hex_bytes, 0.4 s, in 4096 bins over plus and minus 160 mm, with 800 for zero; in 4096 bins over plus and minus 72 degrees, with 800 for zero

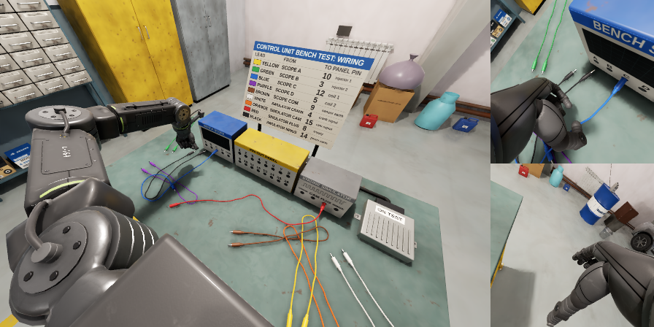R 587 417 -89, -2 100 5, 90 0 43, 81, tips 13 -10 103, 18 89 104, 3 90 105, -11 90 102, -24 88 86. L -217 495 559, 36 88 -30, 58 -46 -67, 14, tips 14 -21 90, 14 -58 92, 6 -36 61, -8 -34 53, -18 -34 48. Base. Head 35 46. Camera 604, 0 72 69, 100 0 0

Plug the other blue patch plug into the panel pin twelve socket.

8028058038008008000008008008008008008008008008008008008008008008007F68057F67FB7F3801D438008008008008008008007FF80E80080081F805807811800800800800800
